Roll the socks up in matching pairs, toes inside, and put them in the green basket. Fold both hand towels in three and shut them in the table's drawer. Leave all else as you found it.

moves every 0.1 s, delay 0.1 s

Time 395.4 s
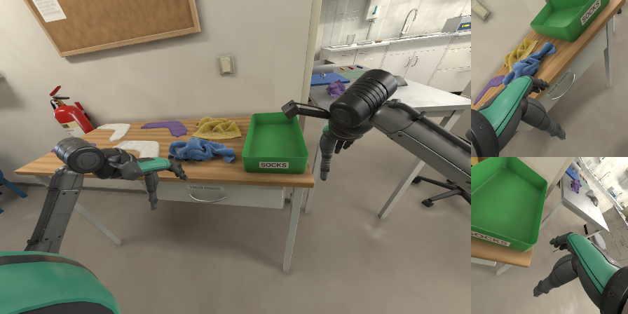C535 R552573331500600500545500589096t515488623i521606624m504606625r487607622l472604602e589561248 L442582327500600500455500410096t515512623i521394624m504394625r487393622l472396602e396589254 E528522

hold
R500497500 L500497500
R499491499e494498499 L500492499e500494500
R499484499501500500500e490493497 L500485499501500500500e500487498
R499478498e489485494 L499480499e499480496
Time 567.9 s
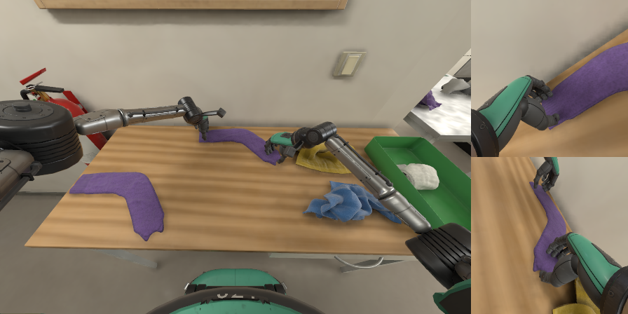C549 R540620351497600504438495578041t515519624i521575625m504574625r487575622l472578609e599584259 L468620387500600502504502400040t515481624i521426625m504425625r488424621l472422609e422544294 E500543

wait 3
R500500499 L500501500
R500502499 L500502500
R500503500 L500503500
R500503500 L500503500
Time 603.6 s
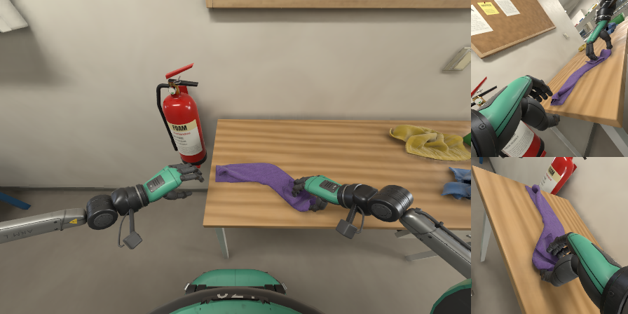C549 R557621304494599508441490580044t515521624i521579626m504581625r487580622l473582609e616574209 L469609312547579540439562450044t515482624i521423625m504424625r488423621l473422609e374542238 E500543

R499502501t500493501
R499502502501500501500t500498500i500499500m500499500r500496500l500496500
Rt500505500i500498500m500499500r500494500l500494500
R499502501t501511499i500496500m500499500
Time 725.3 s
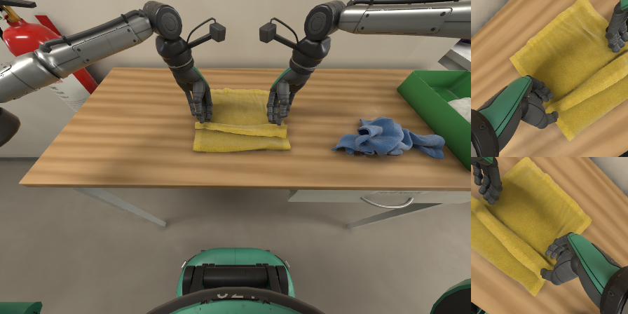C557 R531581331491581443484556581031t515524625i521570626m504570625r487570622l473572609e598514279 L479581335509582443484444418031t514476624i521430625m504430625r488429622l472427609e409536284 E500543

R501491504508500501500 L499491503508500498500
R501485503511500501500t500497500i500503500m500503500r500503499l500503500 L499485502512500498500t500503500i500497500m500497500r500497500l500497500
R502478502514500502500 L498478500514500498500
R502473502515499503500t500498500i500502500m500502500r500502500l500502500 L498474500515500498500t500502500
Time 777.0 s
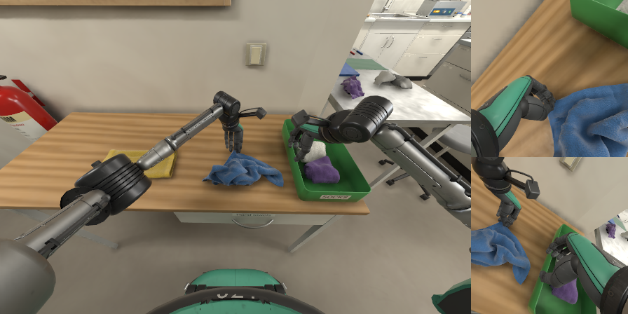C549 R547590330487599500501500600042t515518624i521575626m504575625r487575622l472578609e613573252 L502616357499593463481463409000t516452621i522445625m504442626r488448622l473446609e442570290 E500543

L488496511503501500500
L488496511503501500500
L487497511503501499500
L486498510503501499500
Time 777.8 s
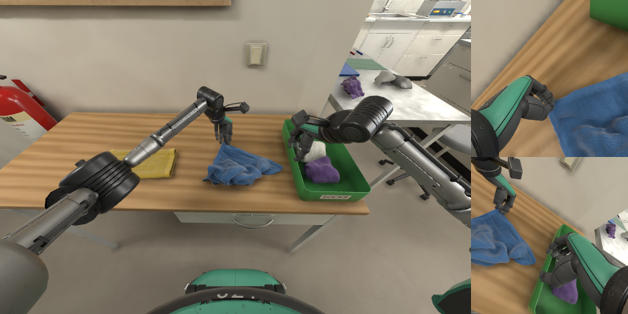C549 R547590330487599500501500600042t515518624i521575626m504575625r487575622l472578609e613573252 L491615367500595470477471407000t516452621i522444625m504442626r488448622l473446609e436569290 E500543

L486498510502501499500
L486498509502501499500
L486498509502500499500
L485499509502500499500
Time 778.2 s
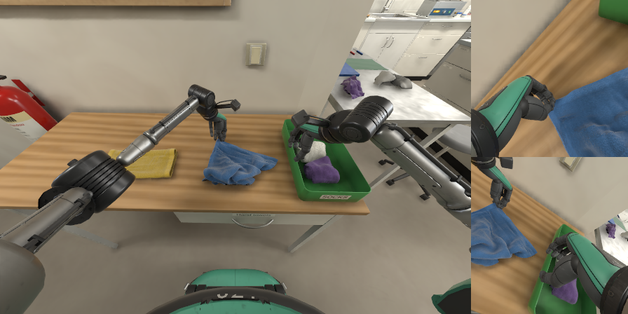C549 R547590330487599500501500600042t515518624i521575626m504575625r487575622l472578609e613573252 L485614371501596473476474407000t516452621i522444625m504442626r488448622l473446609e434568290 E500543

L485499508502501499500
L485499508503501499500
L485499507
L487499506502500500500
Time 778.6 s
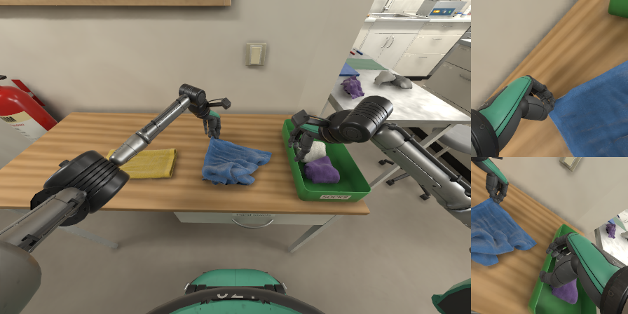C549 R547590330487599500501500600042t515518624i521575626m504575625r487575622l472578609e613573252 L479614375502597476474478406000t516452621i522444625m504442626r488448622l473446609e431568289 E500543

L490499505
L493500503
L496500502
hold
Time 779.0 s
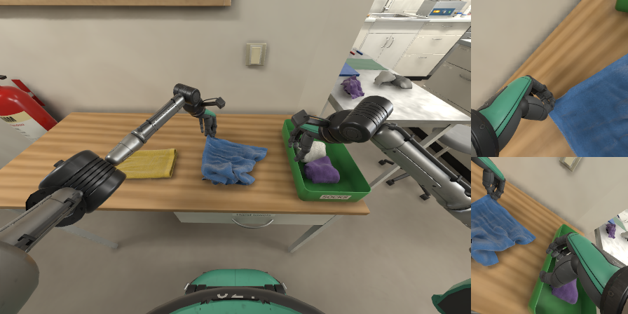C549 R547590330487599500501500600042t515518624i521575626m504575625r487575622l472578609e613573252 L475614377502597477474479406000t516452621i522444625m504442626r488448622l473446609e430568289 E500543

hold
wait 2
L500499500500501499500
L501499499
L500499499500500500500
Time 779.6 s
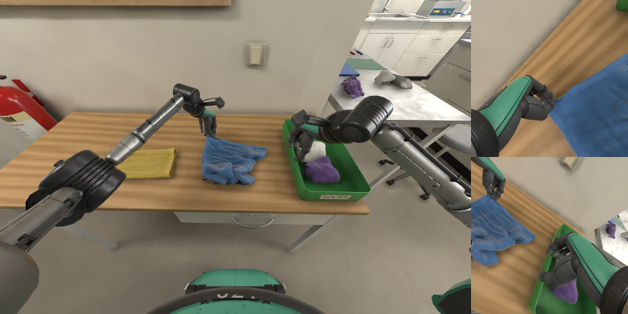C549 R547590330487599500501500600042t515518624i521575626m504575625r487575622l472578609e613573252 L475613377503597478474479406000t516452621i522444625m504442626r488448622l473446609e430567289 E500543

hold
hold
L500500500
R499500501 L500501500
R495501505 L500504501
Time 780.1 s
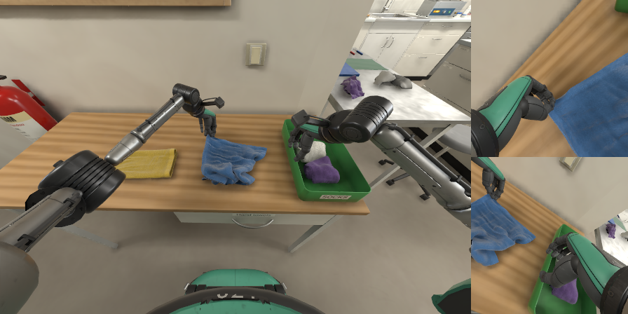C549 R547590330487599500501500600042t515518624i521575626m504575625r487575622l472578609e613573252 L475613377503597478474479406000t516452621i522444625m504442626r488448622l473446609e429567289 E500543

R491501510500501500500 L499509502499499500500
R486502515500502501500 L499512502498498501500
R484503518500502501500 L499513503498497501500
R485503516500502500500 L500508503t501491496i499509496m501506497r500499500l500499500
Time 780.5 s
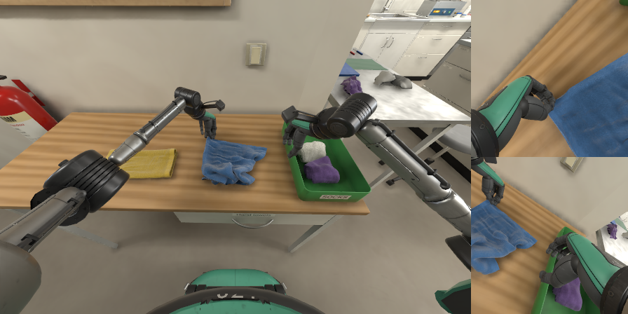C549 R542590335486599500503500600042t515518624i521575626m504575625r487575622l472578609e609575257 L475618377502597476476477406000t516452621i522444625m504442626r488448622l473446609e431568290 E500543

R488503512500502499500 L499503502t499504501i499502499m500502499r500495500l500495500
R490503509 Lt499512503i499498500m500500499r500493500l500493500
R492503508500501500500 L500499500501500500500t498514504i499497501m500499500r500494500l500493500
R494504508500502500500 Lt499513503i500496501m500496500r500495500l500495500
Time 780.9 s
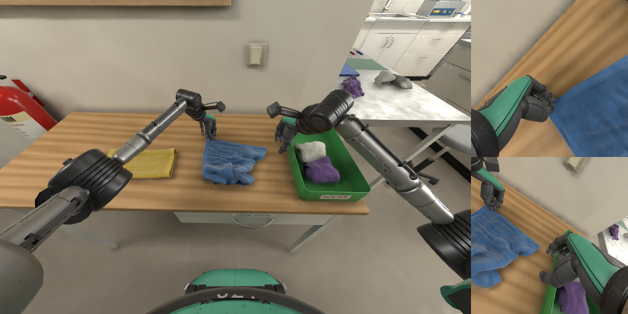C549 R537592340487599500505501600042t515518624i521575626m504575625r487575622l472578609e603578263 L475619378503597475477477406001t515459623i521443625m504443625r488443622l473441609e433567290 E500543

R494504507 L500499501501500500500t500506501i500497500
R494504506500501499500 Lt500504500i500496500m500496500r500496500l500497500
R494504506501501499500 L500498501501500499500t500501500i500498500m500499500r500498500l500498500
R494505507501502500500e495499505 Lt500503500i500496500m500497500r500496500l500496500
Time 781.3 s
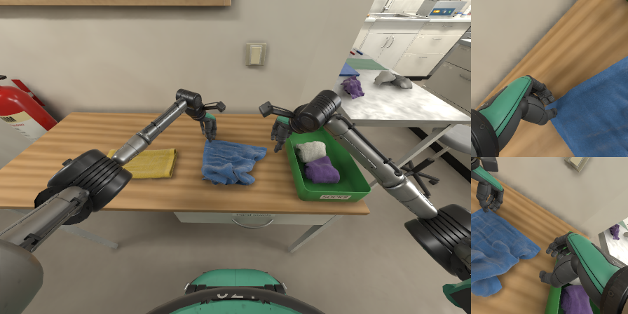C549 R535594343487599500507501600042t515518624i521575626m504575625r487575622l472578609e599579266 L475619379503597477477478405015t515468624i521439625m504438625r488438622l473436609e433568290 E500543

R494505507500502500500 L500498500501500500500t500502500i500498500m500498500r500498500l500498500
R493506508 L500497499502500500500t500505500i500495500m500495500r500496500l500496500
R492507509500501499500 L500496498503499499500t500502500i500498500m500498500r500498500l500498500
R492507510500502499500 L500492498504499499500t500505500i500495500m500495500r500495500l500495500
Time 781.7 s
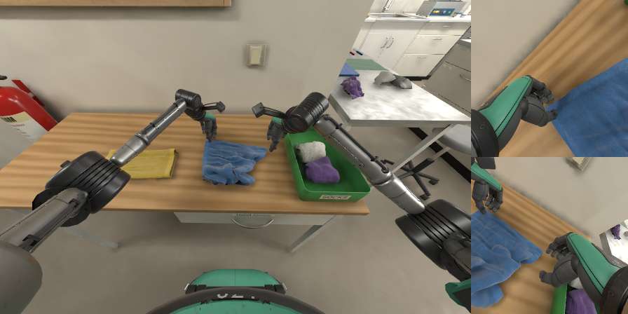C549 R532597347487599500509501600042t515518624i521575626m504575625r487575622l472578609e596579268 L475618379504598479477480405023t515472625i521434625m504434625r488434622l473432609e431568289 E500543

R491508510500503499500 L500489498505499499500t500502500i500498500m500498500r500498500l500498500
R491510510 L500488497505499499500t500505500i500495500m500495500r500495500l500495500e486501495
R491511510500502499500 L501489495505500499500t500502500i500498500m500499500r500498500l500498500
R492513511501503500500 L501492494505500498500t500505500i500495500m500495500r500495500l500495500
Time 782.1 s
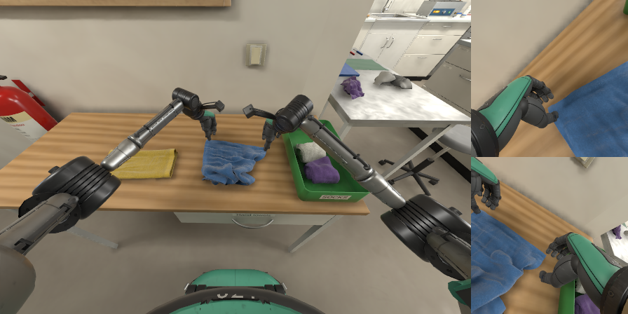C549 R528601351489599501513501599042t515518624i521575626m504575625r487575622l472578609e592580272 L475614378505599486478488403031t515476625i521430625m504430625r488429622l472428609e427570287 E500543

R492515510501503500500 L501496491505499498500t500502500i500498500m500498500r500499500l500498500
R493518509500502500500 L501498486505499499500t501505500i500496500m500496500r500496500l500496500
R494518508500502500500 L501499481505499499500t501502500i500499500m500498500r500498500l500498500
R495516506500502500500 L501500482504499499500t500503500i500497500m500497500r500497500l500497500
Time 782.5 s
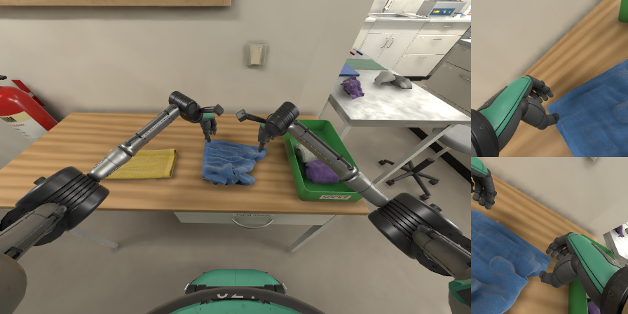C549 R525608356489599501516501599042t515518624i521575626m504575625r487575622l472578609e587582273 L475612374507600495479496402039t515480625i521426625m504426625r487426622l472424609e420573283 E500543

R497511505 L501500486503499499500t500502500
R499506502 L501500492
hold
R500500500
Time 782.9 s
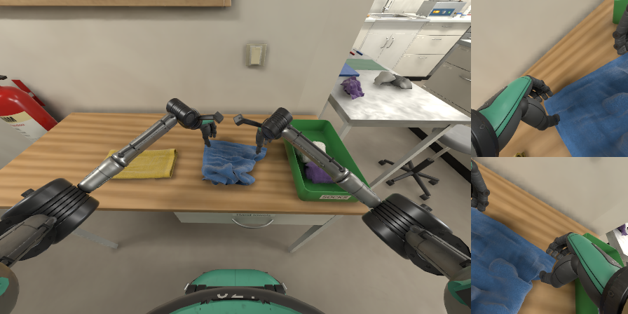C549 R524612358489599501518501598042t515518624i521575626m504575625r487575622l472578609e584583273 L476612369508600499481500402043t515482625i521424625m504424625r487424622l472422609e416576278 E500543

hold
R500500500500501500500 L500500500500501500500
R500505501501504499500 L499505501
R500510502501507499500l500499500 L498510502500502500500i500501500m500501500
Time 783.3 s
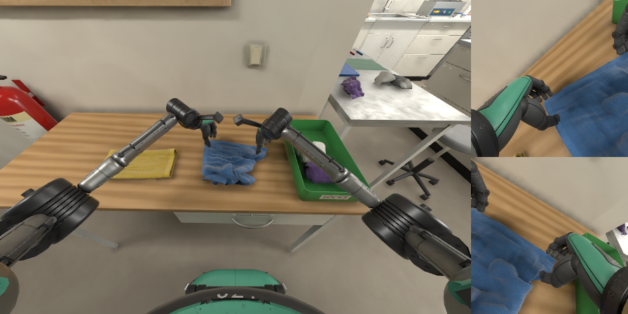C549 R524612358489599502519500598042t515518624i521575626m504575625r487575622l472578609e584583273 L476612369508600499480500402043t515482624i521424625m504424625r487424622l472422609e416576278 E500543

R500513503500508499500 L498513503500503500500
R500513503500509499500 L498513503500503499500t500499500r500501500l500501500
R500513503500509499500 L498513503500502500500
R499512503500508499500 L498512502500502500500
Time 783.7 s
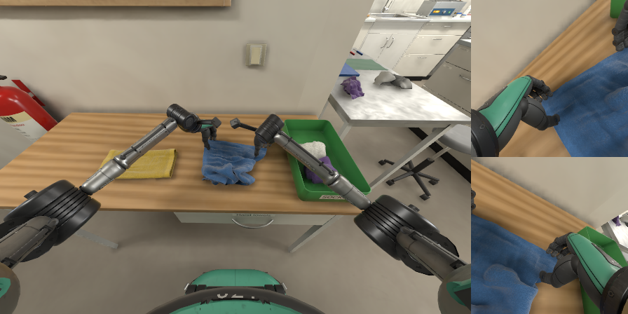C549 R524618359491600503531500595042t515518624i521575626m504575625r487575622l472577609e581585273 L475618370509600498476500403042t515482624i521425625m504425625r487424622l472422609e416577278 E500543

R499508502500505499500 L498508501
hold
hold
Rt500501501
hold
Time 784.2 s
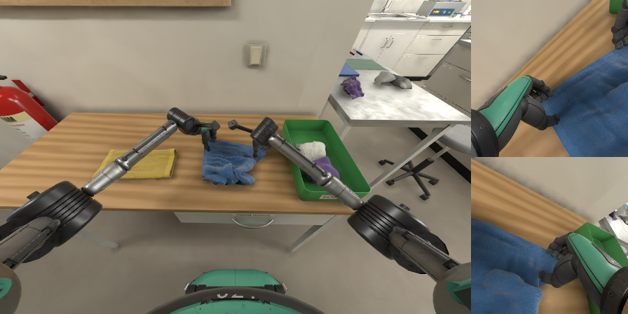C549 R524620360492600504537500593042t515519624i521575626m504575625r487575622l472577609e578586274 L474620371509600498475500403042t515482625i521425625m504425625r487424622l472422609e417577278 E500543

R500501500 L500501500
R500502500 L500502500m501500500
L501503500
L501503500
Rt500500499 L500503499
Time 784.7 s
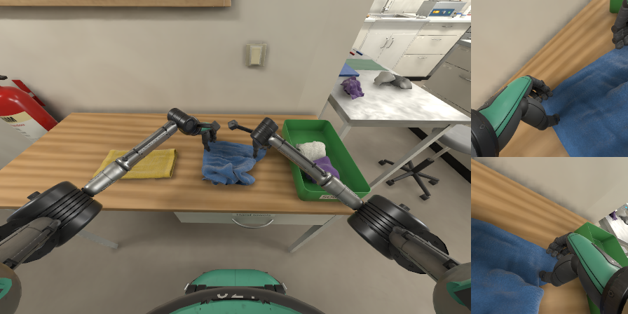C549 R524620360492600504537500593041t515519625i521575626m504575625r487575622l472577609e578586274 L474621371509600498475500403042t515482625i521425625m504425625r487424622l472422609e417578278 E500543

R500503500 L500503499m500499501
hold
Rt501499500
Lm499499501
R500503500
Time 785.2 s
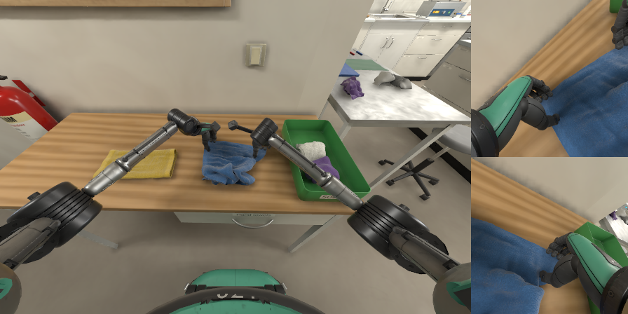C549 R524621360492600504537500593041t515519624i521575626m504575625r487575622l472577609e578586274 L474621371509600498475501403041t515481624i521425625m504425625r487425622l472422609e417578278 E500543

L500504500
Rt500501501i500497500m500498501r500498500l500498500 Lt500498500i500502500m500501501r500502500l500502500
Rt501507499i500495499m500498499r500494500l500494500 L500503500t500493499i500504499m500501500r500506500l500506500
Rt501517497i500490498m500495499 Lt501487498i500507499m500503500
R500503500t502521495i500489498m500494499r500495500l500495500 L500504499t501484497i500508499m500505499r500505500l500505500
Rt501512497i500494499 Lt501491498i500505499r500503500
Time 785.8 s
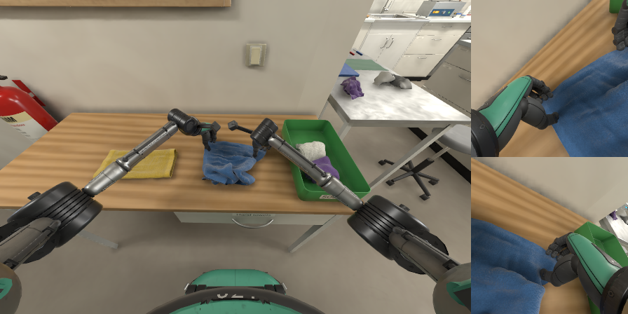C549 R523621360492600504537500593030t516526623i521569625m504572624r487570622l472572609e578586274 L474621371509600499475501403033t515475624i521429625m504426625r487429622l472427609e417578278 E500543

R500502500t500501500m500497500r500496500l501496500 Lt500498500i500502500m500503500r500504500l500504500
Rt498484504i500508502m500503501r500504500l501504500 L499502499t499503501r500504500l500504500
Rt498483504i500509502m500506502r500507499l500506500 Lt499504502i500500501
R500500500i500509501m500507501r500508499 L500500501500500500500m500501501
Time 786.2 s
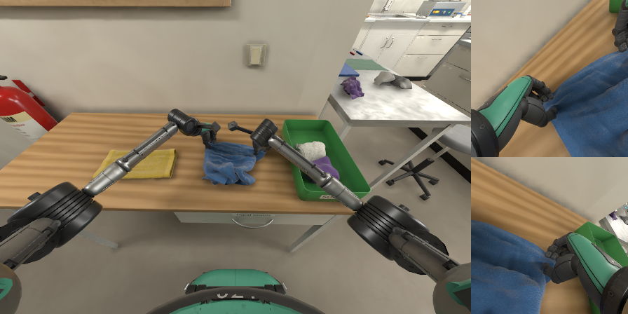C549 R524621360493600504537499593018t516533622i521565624m504568624r487567622l473569609e578586274 L474621371509600498475501403021t516468623i521433624m504431624r488434622l472432609e417578278 E500543

Rt500492501m500506502r500505500 Lm500502501r500502500l500502500
Rt500494500i500504500m500505501r500501500 Lt500499500i500502500r500502500
Rt500495500m500503501r500499500 L500501500m500502500r500502500l501503500
Rr500498500 Li500502500m500502500r500502500
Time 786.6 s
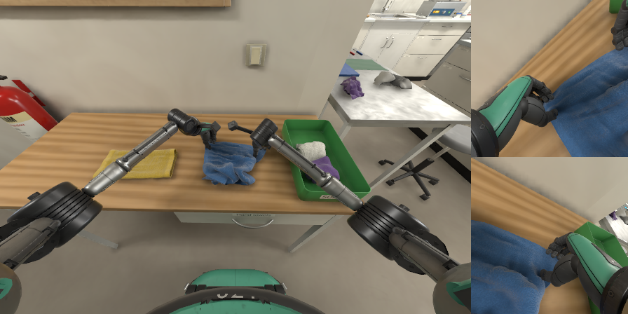C549 R524621360493600504537499593038t515521624i521574625m504573625r487575621l472575609e578586274 L474621371509600499475501403022t515470624i521434625m504432625r488436622l472435609e417578278 E500543

Ri500500501 Li500501500r500502500
Rt500498501
R500502501t500499501i500499500m500502501 L500502500t500501500r500499500l500499500
Ri500499500 Lt500502500i500499500r500496500l500496500
R500503500m500502501 L500503500t500503500m500499500r500495500l500495500
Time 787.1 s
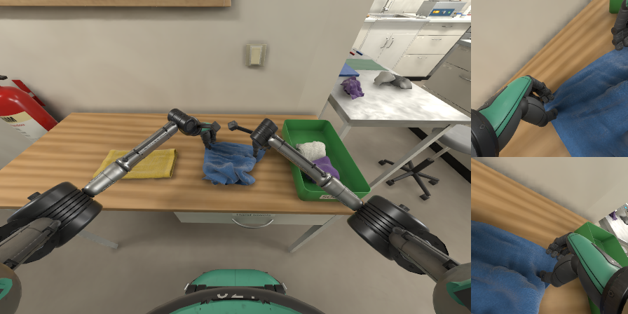C549 R524621360493600504537499593040t515519625i521574626m504573625r487573621l472575609e578586274 L474621371509600499475501403020t515470624i521435625m504434625r488438622l473436609e417578278 E500543

Rt501500500i500499500m500502501 Li500498501m500499501r500496500l500496500
Lt499502501i500498500
Rt501502499i500497499m500501500r500498500l500498500 L500503500i500499500m500498501r500501500l500501500
R500502500t500502500m500499501r500499500l500499500 Lt500495499i500503499m500501500r500505500l500505500
Rm500499500r500498500l500497500 Lt501489497i500507499m500502500r500505500
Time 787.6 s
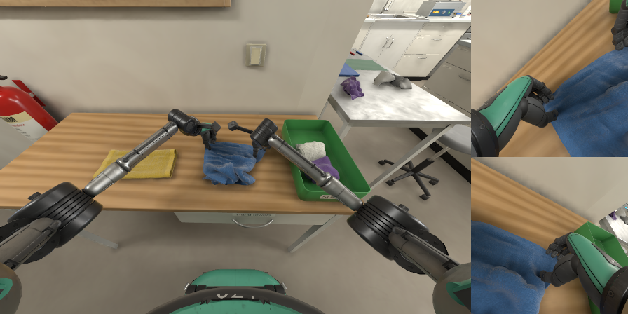C549 R524621360493600504537499593038t515520625i521573626m504573625r487573621l472575609e578586274 L474621371509600499475501403023t515472624i521434625m504434625r488434622l473432609e417578278 E500543

R500503500t500507499i500497500m500498500r500495500l500495500 L500503499t501487497l500504500
Rt501513497i500494499m500496499 Lt501488497i500506499m500502500r500502500
Rt502521495i500490498m500494499r500496500 Lt500491497i500506498m500503499r500502500l500502500
Rt502522493i500488497m500493498r500497500l501498500 Lr500503500l500502500
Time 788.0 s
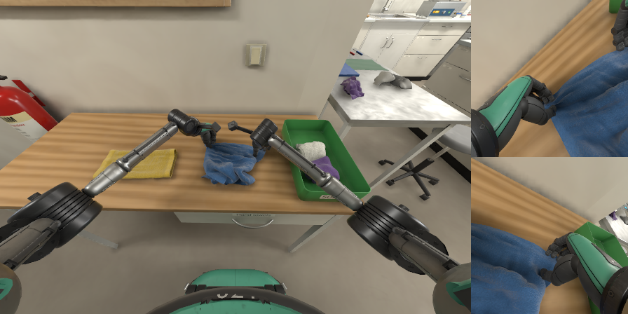C549 R523621360493600504537499593029t515527623i521568625m504572625r487568621l472570609e578586274 L474621371509600499475501403008t516461622i521439624m504436624r488439622l473437609e417578277 E500543

R500502499t501517494i500490497m500493498r500497500l500497500 L500503499t500495499i500504499m500502500l500502500
R499502499t500506499i500494499m500495500r500496500l500496500 Lt500497499
Rt499498501i500498500m500499501l500496500
R500502500t499496502i500498500r500496500l500496500 Lt499499500i500503500r500501500l500501500
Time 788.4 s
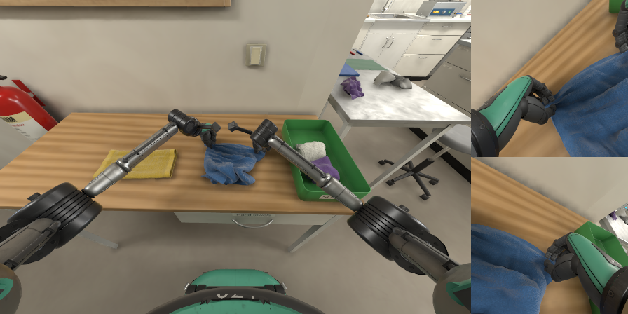C549 R523622360493600504537499593004t517543619i521560623m504563623r487564621l472566609e578586274 L474621371509600499475501403006t517460622i521440624m504438624r488441622l472439609e417578277 E500543

R500503500t499494502i500499500m500500501l500497500 Lt499501501i500501500m500500501
Rt499493503i500501501m500501502 L500504500t499502501
Rt499494502 Lt499503501r500501500l500501500
Rt500495501i500502501
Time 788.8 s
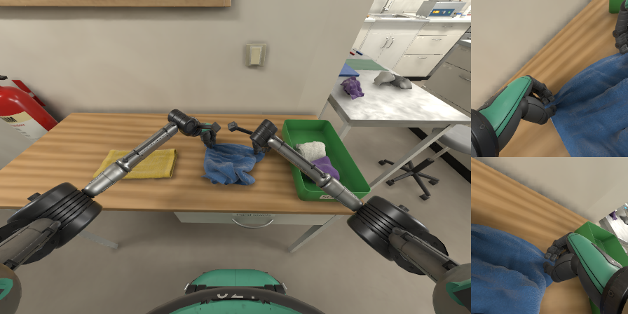C549 R523622360493600504537499593009t516538622i521560624m504563624r487560621l472562609e578586274 L475621371509600499475501403007t516462623i521441625m504439624r488442622l472440609e417578277 E500543

Rt500495501i500503501m500502501r500501500l500501500 L499503499t499501500
R500503499t500495502m500501501r500503500l500503500 Lt500498500i500502500m500500501
Ri500503501r500504500l500504500 Lt500492498i499505499m500502500
R500503499t500499501i500500501m500499501r500502501l500501500 Lt501486495i499508497m500503499r500501500
